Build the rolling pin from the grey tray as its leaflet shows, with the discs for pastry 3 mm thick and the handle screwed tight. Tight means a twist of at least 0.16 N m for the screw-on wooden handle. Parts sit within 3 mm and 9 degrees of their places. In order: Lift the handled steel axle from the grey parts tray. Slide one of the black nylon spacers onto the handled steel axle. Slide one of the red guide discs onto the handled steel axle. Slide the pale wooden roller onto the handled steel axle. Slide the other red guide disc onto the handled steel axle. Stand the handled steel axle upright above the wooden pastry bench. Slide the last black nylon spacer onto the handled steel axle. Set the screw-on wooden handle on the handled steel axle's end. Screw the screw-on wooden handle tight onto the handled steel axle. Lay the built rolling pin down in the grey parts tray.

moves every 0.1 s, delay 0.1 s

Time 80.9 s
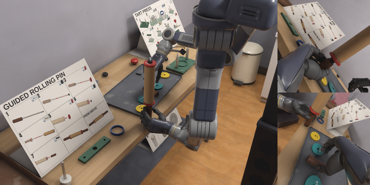C534 R517704572492599491433488427041t515518625i524575625m506575625r490540566l478539559e598656554 L510707521460487591590511541020t515472625i521436626m505438625r488439621l473441608e550661441

R501519499
R500524499
R500523499
R500519499
R500514499
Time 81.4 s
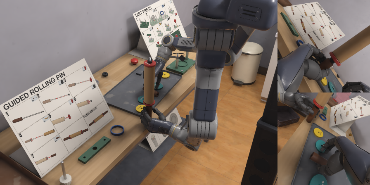C534 R517714571492599491433488427041t515518624i524575625m506575625r490540566l478539559e597655554 L510707521460487591590511541020t515472625i521436626m505438625r488439621l473441608e550661441

R501507500
hold
hold
hold
Rt500505500i500495500m500495500
Lt498469488m500506498r500504498l500501500
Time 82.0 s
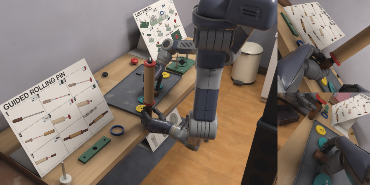C534 R517718572492599491433488427041t515519624i524575625m506575625r490540566l478539559e596655555 L510707521460487591590511541020t515472625i521436626m505438625r488439621l473441608e550661441

Rt500505500i500495500m500495500
Rt500505500i500495500m500495500
Ri500495500m500495500
Rt500505500i500495500m500495500
Rt499500500i500494500m500498500
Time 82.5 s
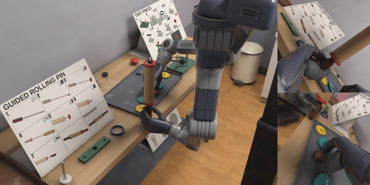C534 R517718571492599491433488427026t515526625i524566626m506567625r490540566l478539559e596655555 L510707521460487591590511541020t515472625i521436626m505437625r488439621l472441608e550661441

R500500499t500505499i500498499m500499499
Rt501512497i499496498m500496498r500501498l500500498
Rt502519495i499494498m500493498r500500497l501500497
R500494499t502518495i499492498m500493498r500500497
R500484500i499491498m500491497r500500497l501501497
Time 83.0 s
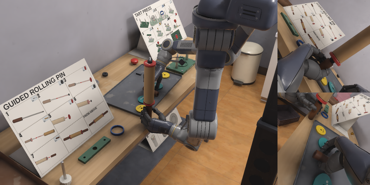C534 R517718571492599491433488427023t515528624i524565625m506566625r490540564l479539557e596655555 L510707521460487591590511541020t516472625i521436626m505437625r488439621l472441608e550661441

R501476500i498490497r500500497
R501472499r500500497l500501498
R500470495504501502500r500500497l500500498
R500467490509503505500
R501466485512504507500r500501497l500501498
